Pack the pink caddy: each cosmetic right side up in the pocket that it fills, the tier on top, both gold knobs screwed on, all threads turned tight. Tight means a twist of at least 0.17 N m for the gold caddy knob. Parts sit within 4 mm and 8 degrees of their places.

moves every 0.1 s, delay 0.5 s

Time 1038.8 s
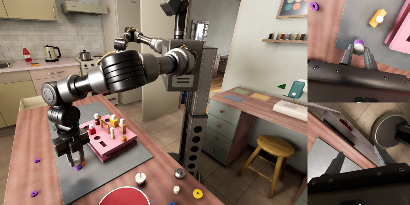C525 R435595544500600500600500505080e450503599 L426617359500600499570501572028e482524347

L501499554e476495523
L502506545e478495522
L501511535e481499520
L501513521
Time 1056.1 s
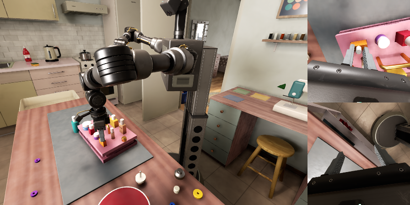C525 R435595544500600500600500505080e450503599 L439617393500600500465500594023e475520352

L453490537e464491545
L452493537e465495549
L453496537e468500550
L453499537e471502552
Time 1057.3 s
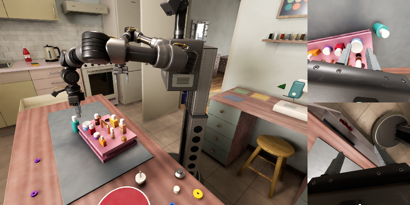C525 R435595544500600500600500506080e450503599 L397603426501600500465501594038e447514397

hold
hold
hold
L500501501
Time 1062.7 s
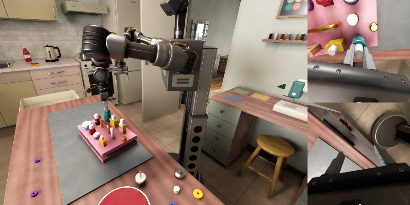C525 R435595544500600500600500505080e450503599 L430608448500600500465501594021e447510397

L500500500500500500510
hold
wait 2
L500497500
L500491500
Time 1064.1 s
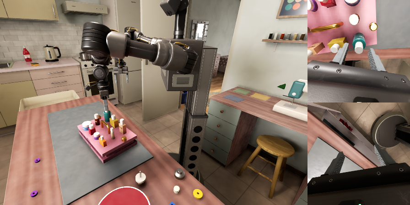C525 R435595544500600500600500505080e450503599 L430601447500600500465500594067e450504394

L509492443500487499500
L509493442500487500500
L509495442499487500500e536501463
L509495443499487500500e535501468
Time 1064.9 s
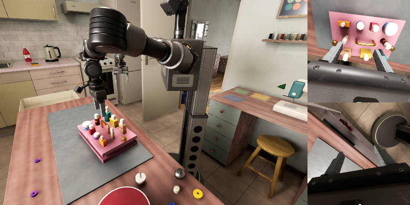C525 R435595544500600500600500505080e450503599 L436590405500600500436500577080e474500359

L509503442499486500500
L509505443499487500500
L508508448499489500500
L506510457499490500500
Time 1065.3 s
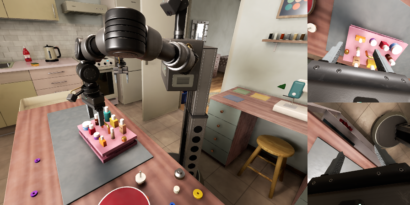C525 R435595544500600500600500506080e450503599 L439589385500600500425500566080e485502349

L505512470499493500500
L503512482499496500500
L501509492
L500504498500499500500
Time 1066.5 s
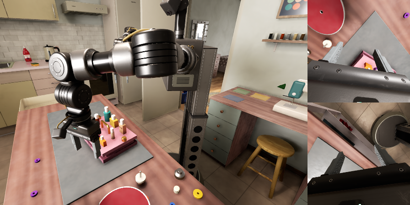C525 R435595544500600500600500505080e450503599 L444595347500600500408500540080e502512338

hold
hold
hold
hold
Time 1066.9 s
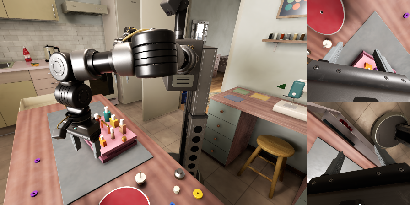C525 R435595544500600500600500506080e450503599 L444595347500600500409500540080e502512338

hold
hold
hold
hold
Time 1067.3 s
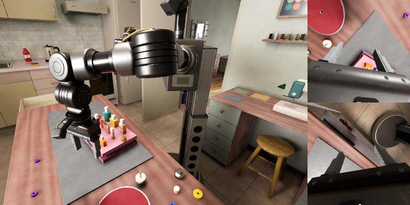C525 R435595544500600500600500506080e450503599 L444595348500600500409500540080e502512338

done
